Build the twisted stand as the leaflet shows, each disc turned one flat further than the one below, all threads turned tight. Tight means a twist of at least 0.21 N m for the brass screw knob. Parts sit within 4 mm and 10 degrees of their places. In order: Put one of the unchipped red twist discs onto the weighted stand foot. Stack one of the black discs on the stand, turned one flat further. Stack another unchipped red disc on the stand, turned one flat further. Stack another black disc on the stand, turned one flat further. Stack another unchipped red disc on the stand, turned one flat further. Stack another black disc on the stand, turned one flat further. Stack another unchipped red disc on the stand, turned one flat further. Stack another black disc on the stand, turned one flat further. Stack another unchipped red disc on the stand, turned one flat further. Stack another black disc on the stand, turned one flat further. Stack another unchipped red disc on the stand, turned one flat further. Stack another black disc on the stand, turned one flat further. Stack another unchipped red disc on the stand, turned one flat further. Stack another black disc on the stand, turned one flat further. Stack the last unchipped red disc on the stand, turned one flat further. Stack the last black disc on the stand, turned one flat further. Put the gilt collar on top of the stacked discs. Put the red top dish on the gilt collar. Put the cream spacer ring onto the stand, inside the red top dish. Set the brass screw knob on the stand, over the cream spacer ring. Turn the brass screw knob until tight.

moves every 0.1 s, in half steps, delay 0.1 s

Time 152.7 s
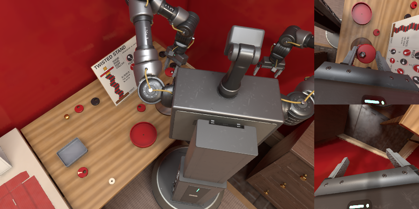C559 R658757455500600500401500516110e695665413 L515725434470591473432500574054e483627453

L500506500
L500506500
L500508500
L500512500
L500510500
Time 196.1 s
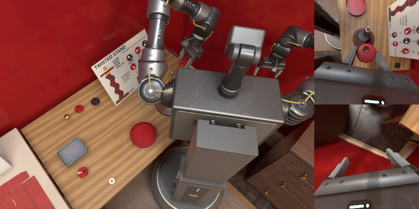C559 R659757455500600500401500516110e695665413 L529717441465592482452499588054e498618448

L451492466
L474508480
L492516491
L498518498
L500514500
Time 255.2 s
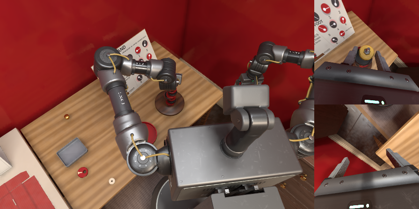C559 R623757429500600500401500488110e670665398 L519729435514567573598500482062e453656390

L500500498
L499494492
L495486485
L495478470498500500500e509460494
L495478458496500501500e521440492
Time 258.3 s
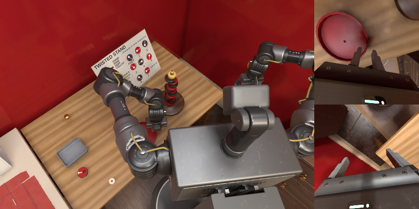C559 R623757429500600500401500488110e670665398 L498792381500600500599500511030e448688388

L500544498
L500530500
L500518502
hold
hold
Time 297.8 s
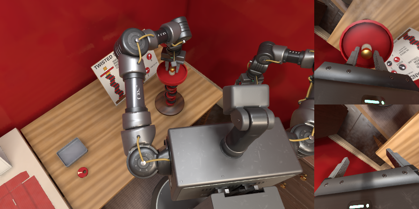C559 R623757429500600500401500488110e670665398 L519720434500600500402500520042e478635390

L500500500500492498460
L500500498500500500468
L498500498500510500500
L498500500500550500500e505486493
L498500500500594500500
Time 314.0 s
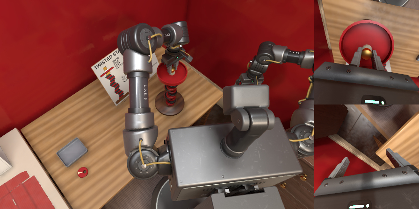C559 R623757429500600500401500488110e670665398 L519721434500600500422500438037e484625385

L500500500500500500500
L500500500500492500500
L500500500500452500500
L500500500500408500500
L500500500500382500500
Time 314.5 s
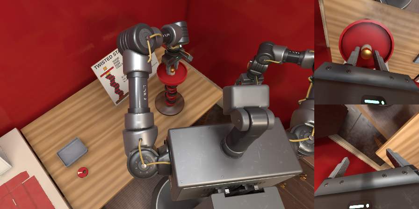C559 R623757429500600500401500488110e670665398 L519721434500600500437500422042e483627386

L500500500500378500500
L500500500500378500500
L500500498500378500500
L500500498500378500500
L500500500500378500500
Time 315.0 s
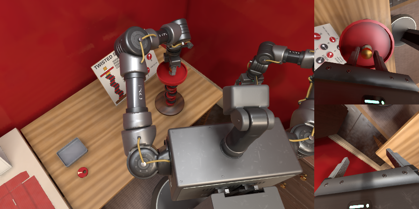C559 R623757429500600500401500488110e670665398 L519721434500600500539500408042e478634389

L498500500500376500500e495512505
L500500500500376500500e500498500
L500500498500378500500e500498500
L502500498500378500500e502498500
L500500500500376500500e500502500
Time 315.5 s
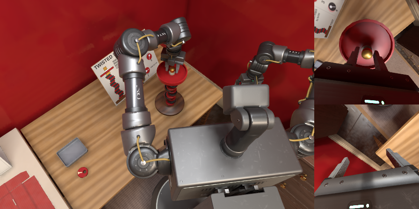C559 R623757429500600500401500488110e670665398 L519721434500600500600500492042e478635390

L500498500500378500500e500500500
L500500500500376500500e500500500
L500500500500376500500e500500500
L500500498500378500500e502496498
L500500500500378500500e500500500
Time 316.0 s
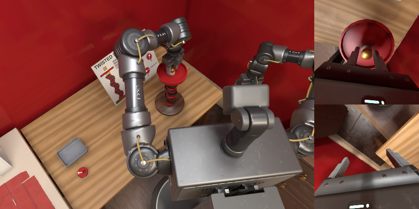C559 R623757429500600500401500488110e670665398 L519721434500600500552500585042e478635390

L500500500500378500500e500500500
L500500500500376500500e500500500
L500500498500376500500e498502500
L500498498500378500500e500500500
L500500500500378500500e500502500
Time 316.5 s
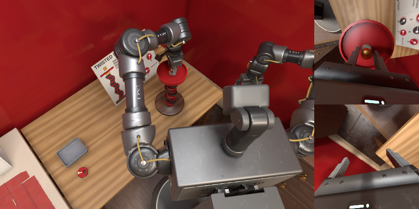C559 R623757429500600500401500488110e670665398 L519721434500600500449500586042e478635390

L500500500500382500500e502500500
L500500500500412498500
L500498500500450500460
L498500500500478500460
L500500500500494500460
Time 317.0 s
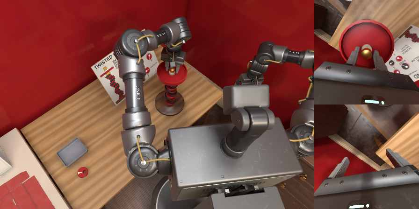C559 R623757429500600500401500488110e670665398 L519721434500600500404500528040e478636390

L500500500500500500467
hold
hold
L498500500500508500500
L498500500500550500500e505484493
L498500500500594500500
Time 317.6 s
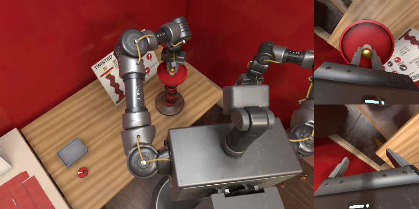C559 R623757429500600500401500488110e670665398 L519721434500600500405500532029e478635390

L498500500500620500500
L500500500500624500500
L500500500500626500500e514472487
L500500500500626500500
L500500498500624500500e509482492
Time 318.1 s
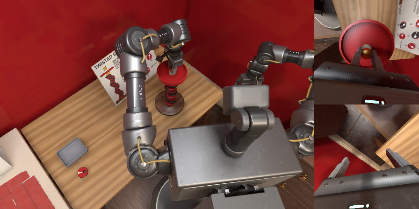C559 R623757429500600500401500488110e670665398 L519721434500600500481500598029e481629387

L500500498500626500500e501492496
L500500498500626500500e502496498
L500500498500624500500e500500500
L500500498500624500500e498502500
L500500498500624500500e498502500
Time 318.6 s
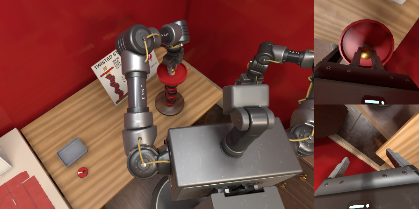C559 R623757429500600500401500488110e670665398 L519721434500600500579500561029e482628387

L500500498500626500500e500498498
L498500498500626500500e498500500
L498500498500626500500e498500500
L498500498500624500500e498498498
L498500498500624500500e498500498
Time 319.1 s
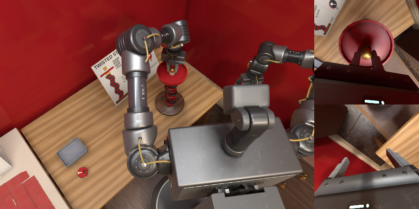C559 R623757429500600500401500488110e670665398 L519721434500600500590500457029e482628387

L498500498500626500500e496502501
L498500498500626500500e498498498
L498500498500626500500e500498498
L498500498500624500500e498502500
L498500498500624500500
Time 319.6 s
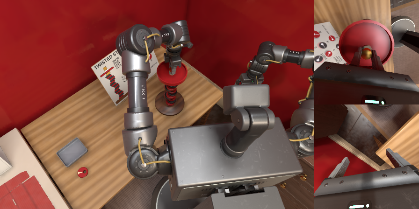C559 R623757429500600500401500488110e670665398 L519721434500600500501500400029e482628387

L498500498500626500500
L498500498500618500500
L498500498500576500500
L498500498500532500500
hold
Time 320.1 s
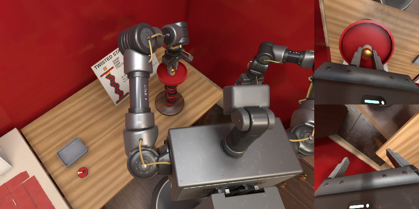C559 R623757429500600500401500488110e670665398 L519721434500600500423500436029e485624385

hold
L498500500500498500513
hold
hold
hold
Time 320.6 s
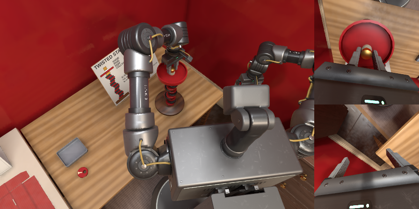C559 R623757429500600500401500488110e670665398 L519721434500600500423500437042e485624385

L500500500500492500500
L500500498500454500500
L500498498500412500500
L500498500500390500500
L500500500500384500500
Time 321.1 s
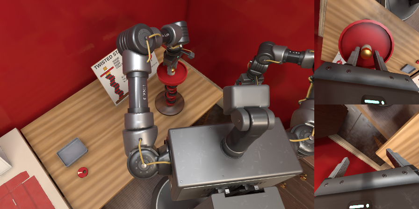C559 R623757429500600500401500488110e670665398 L519721434500600500464500407042e482627386

L500502500500384500500
L500500500500384500500
L500500500500382500500
L500500500500382500500
L500500500500384500500
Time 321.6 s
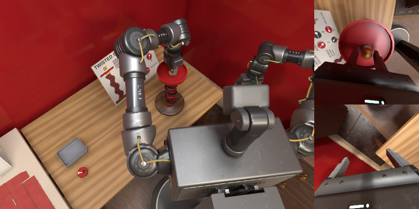C559 R623757429500600500401500488110e670665398 L519721434500600500562500422042e478634389

L500500498500384500500e497510505
L500500500500384500500e500502500
L500498500500384500500e502498500
L500500498500384500500e502498500
L500500498500382500500e502500502
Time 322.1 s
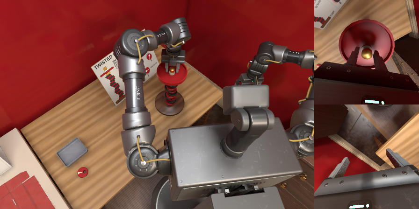C559 R623757429500600500401500488110e670665398 L519721434500600500599500513042e478635390

L500500500500382500500e502498500
L500500500500384500500
L500500500500384500500e500500500
L500500500500382500500e500500500
L500498500500382500500e502496498
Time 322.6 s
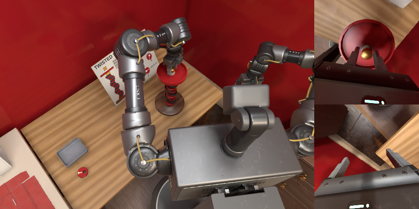C559 R623757429500600500401500488110e670665398 L519721434500600500538500592042e478636390

L500500498500390500500e500498498
L500500498500418500500e502494498
L500500500500452500492
L500500500500480500500
L500500500500494500500
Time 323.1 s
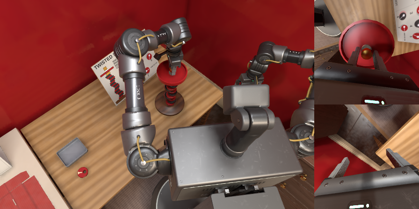C559 R623757429500600500401500488110e670665398 L519721434500600500478500597034e478635390

L500500500500500500492
hold
L500500498500500500492
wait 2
L500500498500508500500
L500500498500544500500
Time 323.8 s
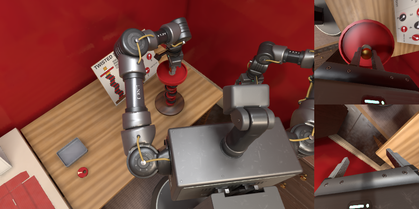C559 R623757429500600500401500488110e670665398 L519721434500600500478500597029e478635390

L500500498500584500500e508480490
L500500498500606500500
L500500498500610500500
L500500498500610500500
L500500498500612500500e518472489
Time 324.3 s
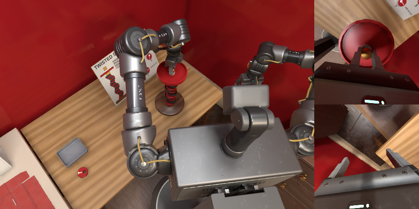C559 R623757429500600500401500488110e670665398 L519721434500600500552500585029e480630388

L500500498500612500500e515480491
L500500498500612502500e506492497
L500500498500610502500e500502500
L500500498500610502500e500502502
L498500498500610502500
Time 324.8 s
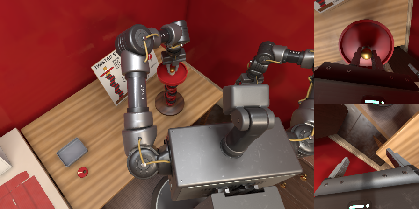C559 R623757429500600500401500488110e670665398 L519721434500600500600500504029e482628387

L498500498500610502500e502498500
L498500498500612502500
L498500498500612502500e500502500
L498500498500610502500e498504502
L498500498500606502500
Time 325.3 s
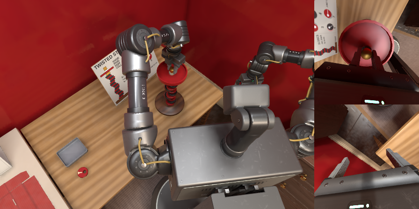C559 R623757429500600500401500488110e670665398 L519721434500600500558500419029e482628387

L498500498500586500500e502496498
L498500498500564500500e496504501
L498500498500550500500
L498500498500548500500
L498500498500550500500e498502500
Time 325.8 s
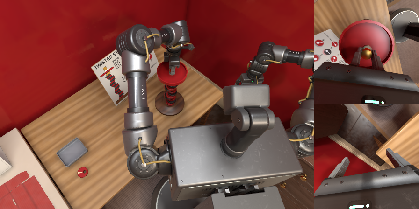C559 R623757429500600500401500488110e670665398 L519721434500600500497500400029e482627386

L498500498500550500500
L498500498500550500500
L498500498500546500500e498500500
L498500498500530500500
L500500498500514500500
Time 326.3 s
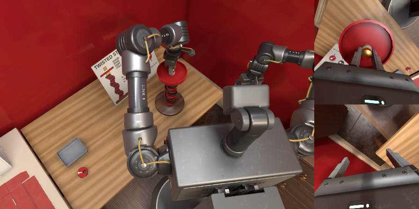C559 R623757429500600500401500488110e670665398 L519721434500600500458500409029e482628387

hold
hold
L500500498500502500531
hold
hold
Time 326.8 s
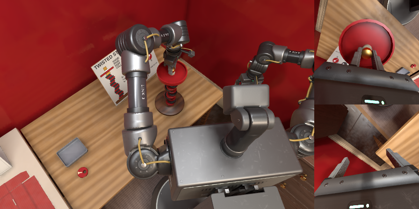C559 R623757429500600500401500488110e670665398 L519721434500600500455500411042e482628387

hold
hold
hold
L500492500
L500480500
L498462500
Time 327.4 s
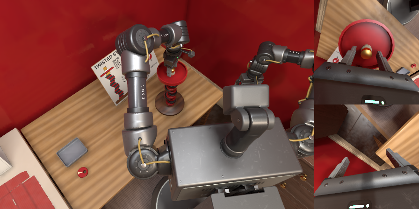C559 R623757429500600500401500488110e670665398 L519720434500600500455500411060e482627386

L492448499
L474444502
L446452505
L416460506
L393466504
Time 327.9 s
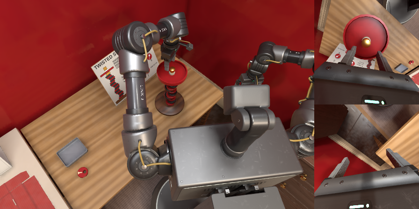C559 R623757429500600500401500488110e670665398 L512708435500600500455500411060e477619381

L393474502e430496482
L407486500e437506489
L429496502
L454500502
L476500502
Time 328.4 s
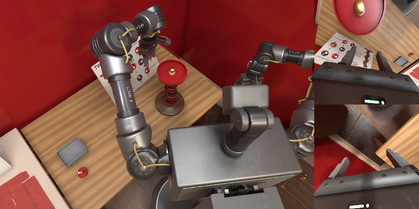C559 R623757429500600500401500488110e670665398 L489704435501600500455500411060e463619377

L490498500
hold
hold
hold
hold
